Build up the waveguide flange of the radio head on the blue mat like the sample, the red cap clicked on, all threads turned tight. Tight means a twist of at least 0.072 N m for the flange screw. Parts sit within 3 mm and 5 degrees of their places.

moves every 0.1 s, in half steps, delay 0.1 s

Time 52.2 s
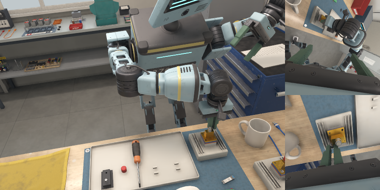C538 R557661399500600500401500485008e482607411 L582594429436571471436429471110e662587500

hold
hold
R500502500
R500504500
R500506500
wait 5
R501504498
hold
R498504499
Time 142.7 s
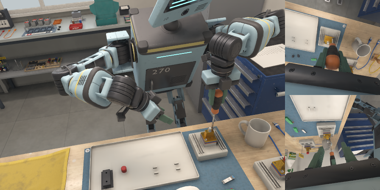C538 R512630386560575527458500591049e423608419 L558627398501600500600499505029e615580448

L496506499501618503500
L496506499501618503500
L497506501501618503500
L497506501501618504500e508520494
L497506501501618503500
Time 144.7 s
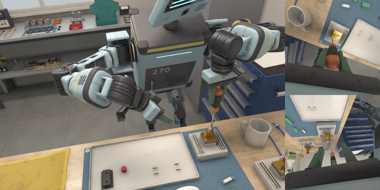C538 R512629386560575527458500591049e423608419 L558625399500600500406500467029e617591444

L500500500500384500500e499478508
L501498498500384500500
L501498498498384499500
L499500497498384499500
L501500498500384500500e497478509
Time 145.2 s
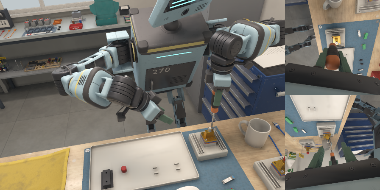C538 R512630386560575527458500591049e423608419 L557625399500600500495500400029e616586446

L501500498500386500500
L501500498498384499500
L501500498498384499500
L502500501500386500500e495474513
L503498499500384500500
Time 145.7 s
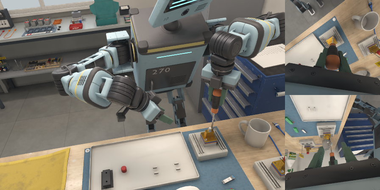C538 R512630386560575527458500591049e423608419 L557626398500600500586500449029e615581448

L503498499498384499500
L502500501498384499500
L501500503500384500500
L502498501500384500500e488472515
L502498501500386500500
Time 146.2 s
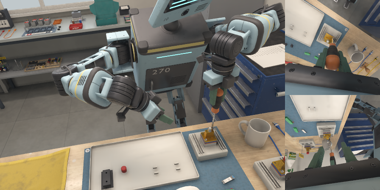C538 R512630386560575527458500591049e423608419 L558626398500600500585500553029e614574451

L502498501498386499500
L501500503498392499500
L501500503500432500500
hold
hold
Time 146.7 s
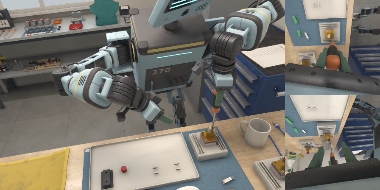C538 R512630386560575527458500591049e423608419 L558625399500600500508500600029e611568455

L500500500500500500500
hold
L500500500
L500506500
L498512499500508500500e506514489
L498510499500548500500e517530483
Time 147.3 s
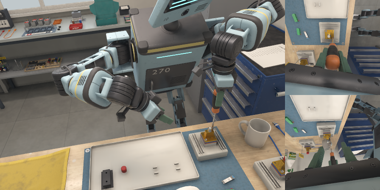C538 R512630386560575527458500591049e423608419 L558626399500600500507500600029e611568455

L499506497502592501500e515532482
L499504497502614501500
L499504497502616501500
L499504497501618503500
L498504499501618503500
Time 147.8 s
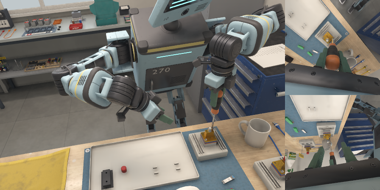C538 R512630386560575527458500591049e423608419 L558627398501600500582499557029e614576451

L496504499499612502500
L496504499499606502500e506512496
L496504499501606503500
L496504499501614503500e506518494
L496504501501616503500
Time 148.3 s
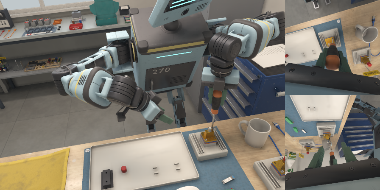C538 R512630386560575527458500591049e423608419 L558627398501600500591499459029e615581448

L497504501501618504500
L497504501501620504500
L497504501501618504500e510520495
L497504501501620503500
L497504501501620503500
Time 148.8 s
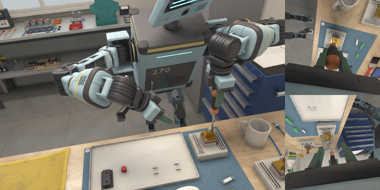C538 R512630386560575527458500591049e423608419 L558627399501600500516500401029e616586446

L497504501503618503500
L497504501503618503500
L499504502503618503500e506518496
L499504502502618505500
L499504502503618503500
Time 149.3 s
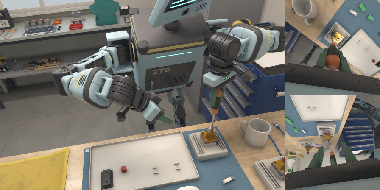C538 R512630386560575527458500591049e423608419 L558627399501600500413501450029e616591444

L497504501501618503500
L497498501501578503500
L498490499501524503500
L497488501501462503500
L497494501499414502500
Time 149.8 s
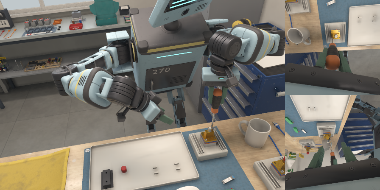C538 R512630386560575527458500591049e423608419 L558626399500600500400500510029e617594443

L498498499500390500500
L498500499500386500500
L498500499500386500500
L500500500498384499500
L501498498498384499500
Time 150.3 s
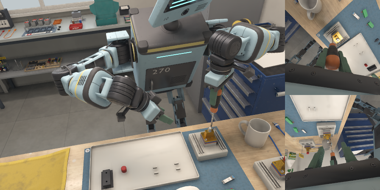C538 R512630386560575527458500591049e423608419 L557626399500600501440500420029e616592444

L499500497497386501500e501480509
L499500497500384500500
L501498498500384500500
L501498498498386499500
L501500498498386499500e499478510
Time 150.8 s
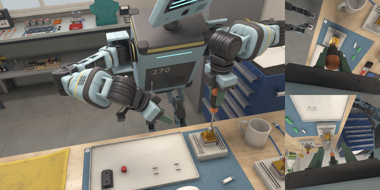C538 R512630386560575527458500591049e423608419 L557625399500600500542500409029e616587445

L503500499500384500500
L503500499500384500500
L503500499498384499500
L503500499498386499500e496476511
L502500501500384500500
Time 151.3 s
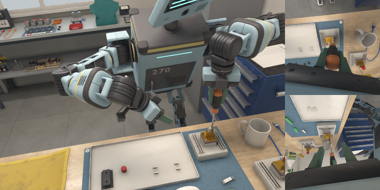C538 R512630386560575527458500591049e423608419 L558626398500600500600500495029e615582448

L502498501500386500500
L502498501498386499500
L502500501498384499500e490470516
L502500501500384500500
L501498503500388500500
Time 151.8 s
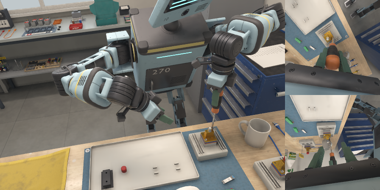C538 R512630386560575527458500591049e423608419 L558626398500600500552500586029e614575451

L502498501500418500500
L502500501500466500500
hold
L500500500
hold
L500506500
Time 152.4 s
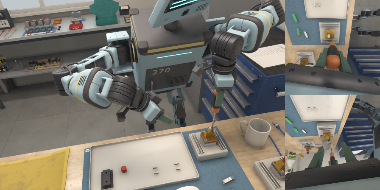C538 R512630386560575527458500591049e423608419 L558626399500600500507500600029e612571453

L500512500
L501512498500534500500
L501506498500582500500
L499504497500610500500
L499504497500618500500e508522488
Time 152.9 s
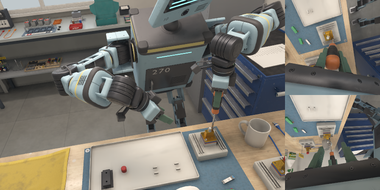C538 R512630386560575527458500591049e423608419 L558627398500600500544500590029e614574452

L499504497500618500500
L497504497500618500500
L497504497500618500500
L496504499499618502500
L498504499499620502500e509522493
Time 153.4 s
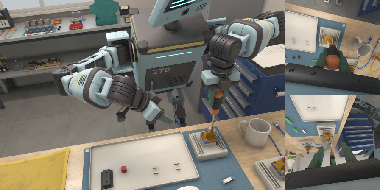C538 R512630386560575527458500591049e423608419 L558627398501600500600499502029e615580448

L496504499501620503500
L496504499501618503500
L496504501501618503500
L497504501501618504500e510520495
L497504501501620504500
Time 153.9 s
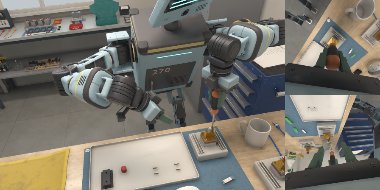C538 R512630386560575527458500591049e423608419 L557627399501600500547500412029e615586445

L497504501501620504500
L497504501501618503500
L497504501501620503500
L497504501501618503500e504518495
L497504501503620503500
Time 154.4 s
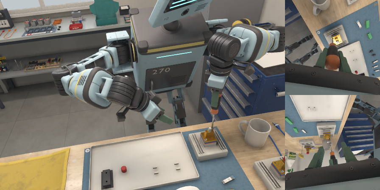C538 R512630386560575527458500591049e423608419 L558627399501600500443501418029e616591444

L499504502503620503500
L500504500503620503500
L500504500503616503500e503514497
L498498499501578503500
L497492501501524503500e501488504
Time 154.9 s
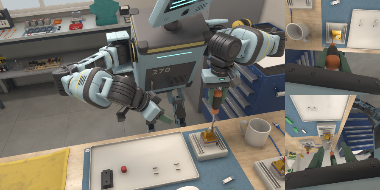C538 R512630386560575527458500591049e423608419 L558627399501600500400501510029e617595442

L497488501499464502500e500480506
L497492501499414502500e502482507
L498498499499390502500e502482507
L498500499500386500500
L499498497498386499500
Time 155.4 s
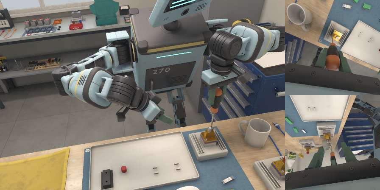C538 R512630386560575527458500591049e423608419 L557626399500600500412500453029e617591444

L498500499498384499500
L498498499500384500500
L501500498500384500500e497480508
L501500496498386499500
L501500498498386499500
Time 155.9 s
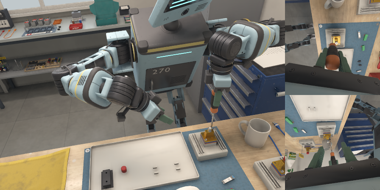C538 R512630386560575527458500591049e423608419 L557626399500600500500500400029e616587445

L501500498500386500500e495478509
L501500498498386499500
L503498499498384499500
L503498499500386500500
L503500499500386500500
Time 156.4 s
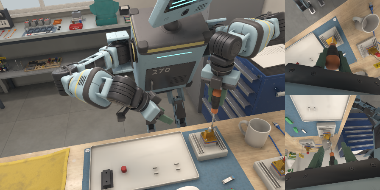C538 R512630386560575527458500591049e423608419 L557626398500600500588500453029e615581448

L502502501498384499500e493474513
L502500501498384499500
L502498501498386499500
L502498501500384500500e491474514
L502498501500386500500
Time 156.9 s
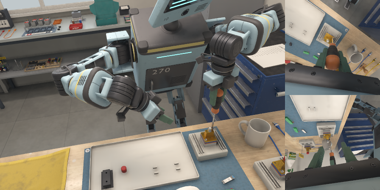C538 R512630386560575527458500591049e423608419 L558626398500600500583500556029e614575451

L502500501498384499500
L503500503498384499500e486472516
L501498503500418500500
L500498500500464500500
L500500500
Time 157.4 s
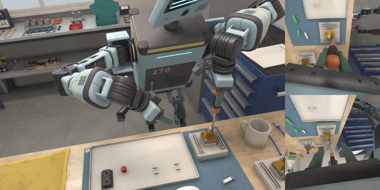C538 R512630386560575527458500591049e423608419 L558626399500600500508500600029e611568455

hold
hold
L500504500
L500512500500502500500
L500512500502536501500
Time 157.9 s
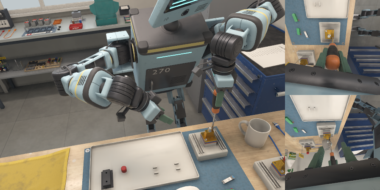C538 R512630386560575527458500591049e423608419 L558626399500600500507500600029e610568455

L501506498502582501500
L499504497502610501500
L499506497502618501500e512526485
L498506499500618500500
L498506499499618502500
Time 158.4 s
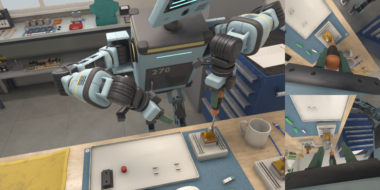C538 R512629386560575527458500591049e423608419 L558627398501600500578499562029e613574452

L496506499502618501500
L496506499502618501500
L496506499501620503500e506522489
L497504501501618503500
L496504501501616503500
